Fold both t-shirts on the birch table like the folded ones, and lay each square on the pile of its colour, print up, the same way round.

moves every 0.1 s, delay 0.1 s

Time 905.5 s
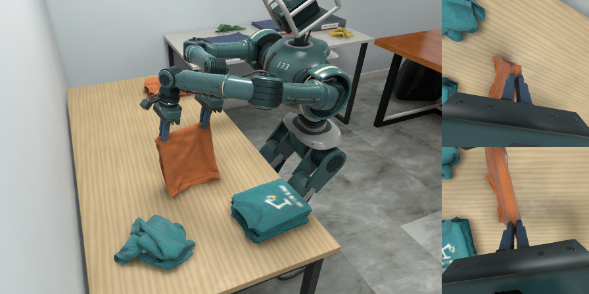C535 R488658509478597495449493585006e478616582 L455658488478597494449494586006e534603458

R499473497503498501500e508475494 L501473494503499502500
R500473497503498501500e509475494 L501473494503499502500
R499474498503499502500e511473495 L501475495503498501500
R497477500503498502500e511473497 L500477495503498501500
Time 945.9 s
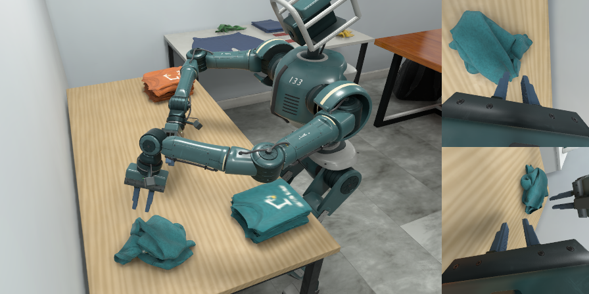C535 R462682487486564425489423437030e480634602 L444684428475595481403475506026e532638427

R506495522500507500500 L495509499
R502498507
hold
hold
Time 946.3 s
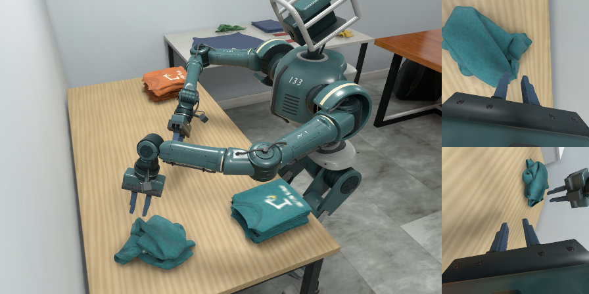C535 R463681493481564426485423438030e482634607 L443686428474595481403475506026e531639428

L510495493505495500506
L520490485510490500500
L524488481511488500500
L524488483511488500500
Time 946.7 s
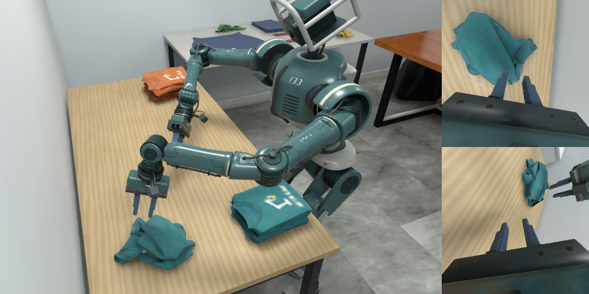C535 R463681493481564426485423438030e482634607 L450683423476596489404475492032e537639421

L524489483512488500500
L526492483512488500500
L527496483511488499500
L529500484511489499500
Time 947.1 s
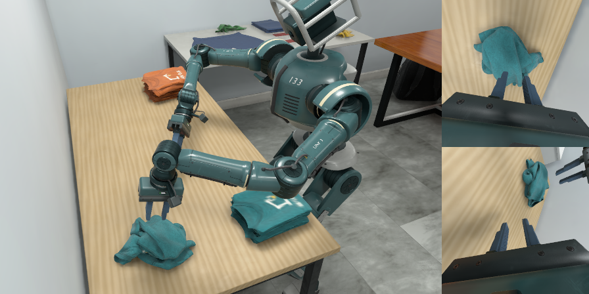C535 R463681493481564426485423438030e482634607 L461679415477597502407478470032e548640411

L531506485511490498500
L533510484510490498500
L532512485510490498500
L531514487510490498500
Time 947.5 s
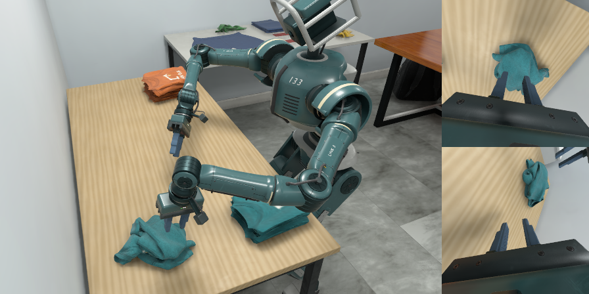C535 R463681493481564426485423438030e482634607 L474682409477597512412485455032e558643405

L526518490509491498500
L519522493508493499500
L510528498
L503530502
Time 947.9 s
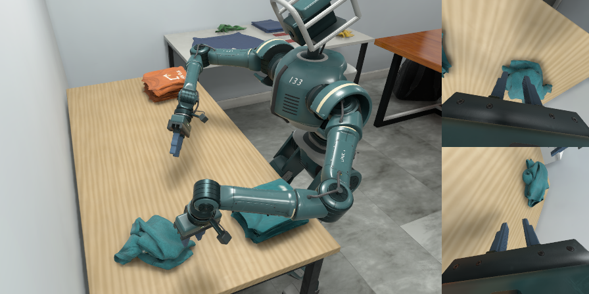C535 R463681493481564426485423438030e482634607 L484691405477595521418493443032e570648401

L500519503
hold
L500501500
hold
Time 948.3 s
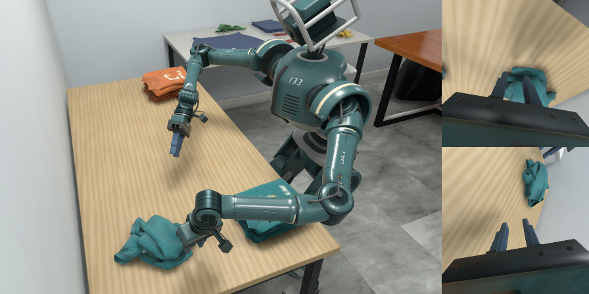C535 R463681493481564426485423438030e482634607 L484697406477595522418493443032e571651401

hold
hold
L497508503
L493517506501500499500
L492522507
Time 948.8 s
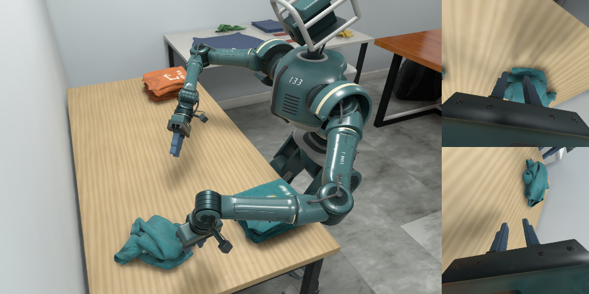C535 R463681493481564426485423438030e482634607 L483700407477595522418493443032e569652402

L493519506
L496511504
hold
hold
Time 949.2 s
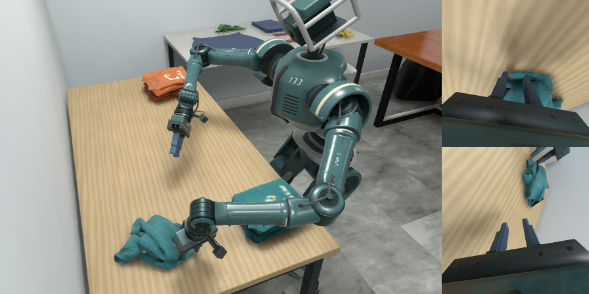C535 R463681493481564426485423438030e482634607 L480707409478595522418494443032e567654404

hold
hold
L500504501
L499509502
L499508501
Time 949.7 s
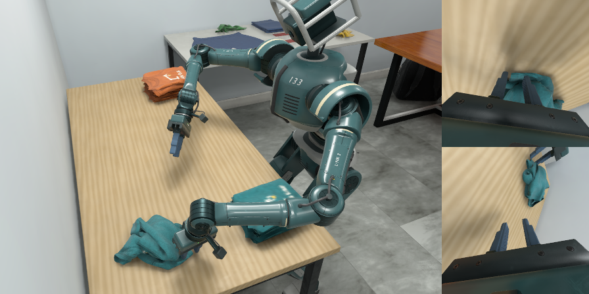C535 R463681493481564426485423438030e482634607 L480709409478595522418494443032e567655404

L499505500
L500504500
hold
hold
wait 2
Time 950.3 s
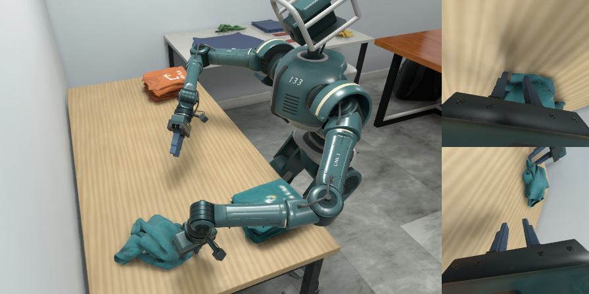C535 R463681493481564426485423438030e482634607 L480709409478595522418494443032e567655404

L500503500500500500468
L499503499
L498503498
L499504499
L499504499
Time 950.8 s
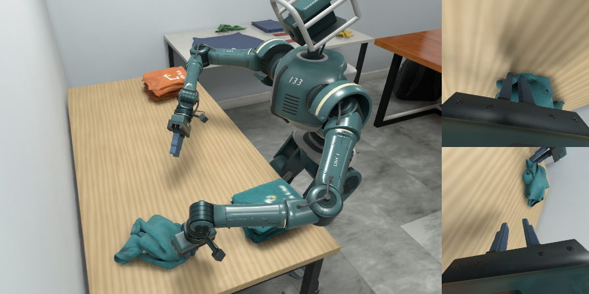C535 R463681493481564426485423438030e482634607 L479709409477595522418494443005e567655404

L499504498
L498504498
L498504498
L498504498
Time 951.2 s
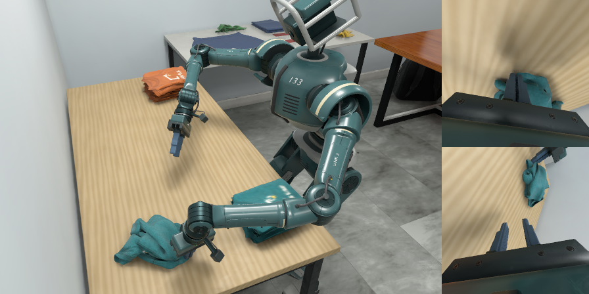C535 R463681493481564426485423438030e482634607 L479709408477595522418494443002e565655405

L498504498
hold
hold
L500503500
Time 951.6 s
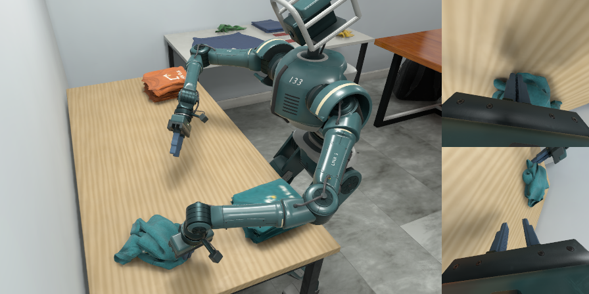C535 R463681493481564426485423438030e482634607 L478709408477595522418494443002e565655405

hold
L500504500
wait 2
L500486501
L500471502
L500463502
L500463503
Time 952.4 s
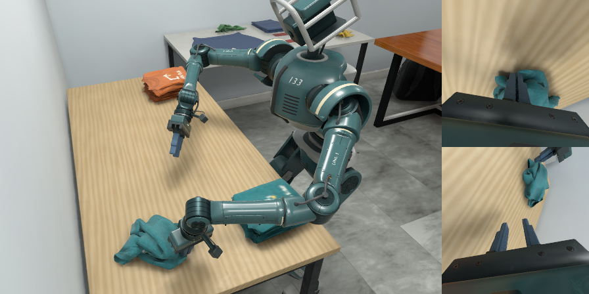C535 R463681493481564426485423438030e482634607 L478701408478595522418494443002e565651404

L498463504499501501500
L497463506498502502500
L496463507498503503500
L496463507498503503500
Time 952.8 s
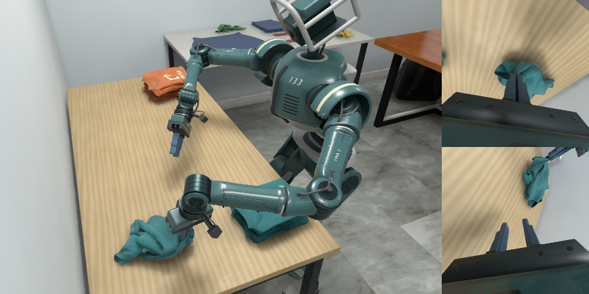C535 R463681493481564426485423438030e482634607 L477686410476595521417492444002e564647403

L496464507498503503500
L496464508498503503500
L496463508498503503500
L496463507498503503500
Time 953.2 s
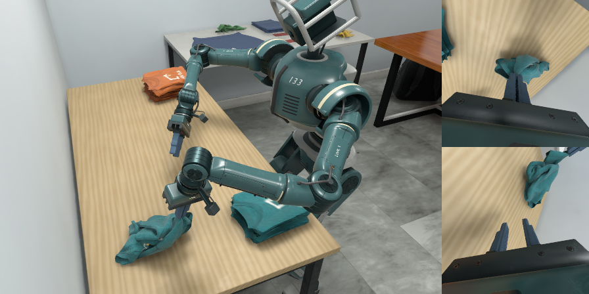C535 R463681493481564426485423438030e482634607 L476670413473594519416486448002e562641402

L496463508498504503500
L496464510497504503500
L497465512497503503500
L497466514498502503500
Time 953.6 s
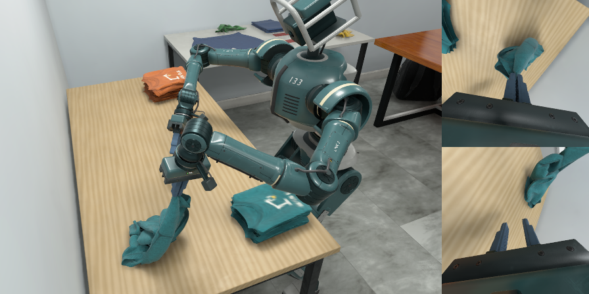C535 R463681493481564426485423438030e482634607 L474652418469594516414479454002e558633404

L497467516499502503500
L498467518498502502500
L498467519498502502500
L498468519498502503500
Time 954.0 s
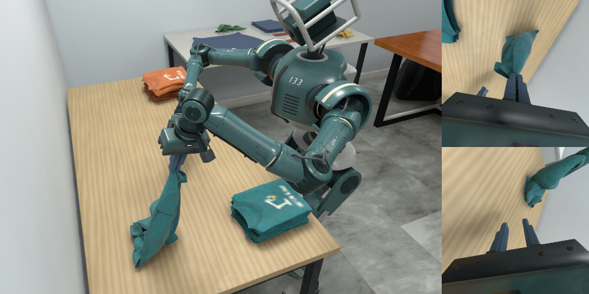C535 R463681493481564426485423438030e482634607 L473639424466593515413475457002e554628405

L498468518498502503500e494479506
L498467518498502503500e496474506
L498467518498503503500e494475508
L498468519499503503500e494474509
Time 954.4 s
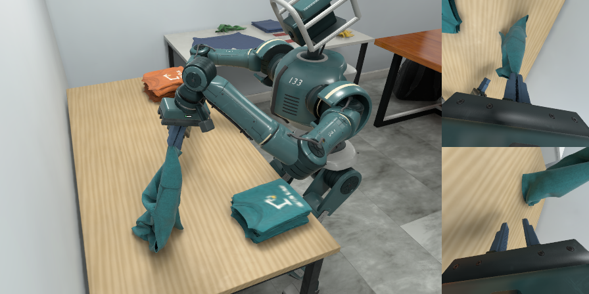C535 R463681493481564426485423438030e482634607 L472622433462592513413469461002e550616409

L498468519499502502500e494475511
L499467518498502503500e494473512
L498467519498502503500e497472513
L498469517498502503500
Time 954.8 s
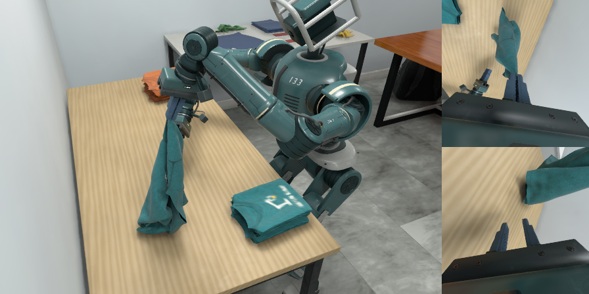C535 R463681493481564426485423438030e482634607 L471608441459590512413465465002e548604415

L499481511
hold
L500500499
hold
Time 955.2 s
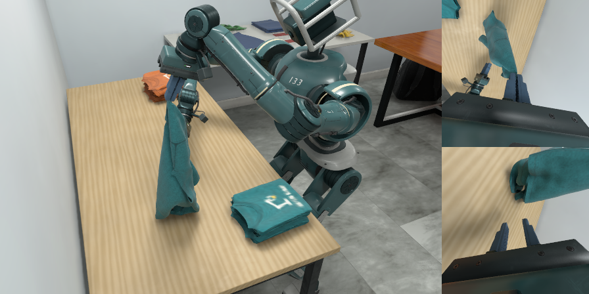C535 R463681493481564426485423438030e482634607 L471602445457590511413463466002e547601417

hold
R500499500 L500499500
R500493500e500493500 L500493500e500493500
R500485500e500485500 L500485500e500484500
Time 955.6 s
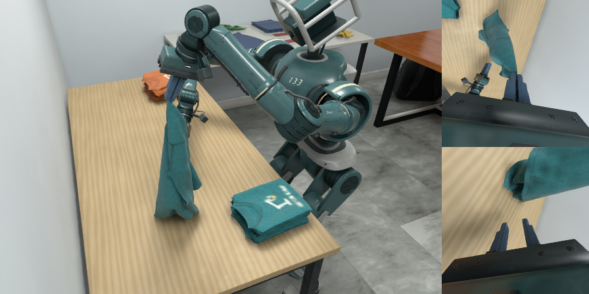C535 R463680493481564426485423438030e482634607 L471601445457590511413463466002e547601417

R500478500e500479500 L501478500e500479501
R500477500e500479500 L500477500e499478502
R500479500e500481500 L500479500e499479501
R500481500e500481500 L500480500e500480500
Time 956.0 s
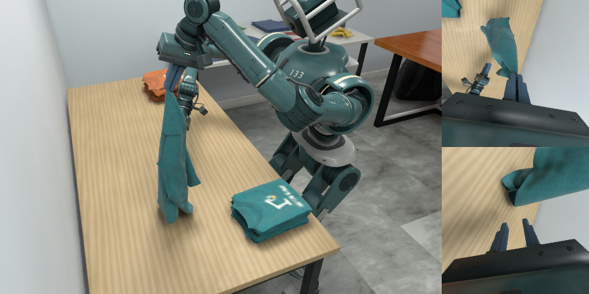C535 R463670493481564426485423438030e482623607 L471591445458590511413463466002e547590418

R500481500e500481500 L500480500e500481500
R500484500e500482500 L500484500e500483499
R501492500e500488499 L500492500e501489497
hold
